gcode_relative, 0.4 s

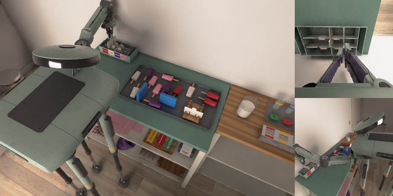R 807 290 146, 0 0 -100, -1 100 0, 2. Base. Camera -288 -557 1124, 55 26 -79, 45 -89 2

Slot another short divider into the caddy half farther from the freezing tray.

G91 G1 X0.3 Y0.4 Z-26.8 A0.5 B0.2 C-0.5 S0.0
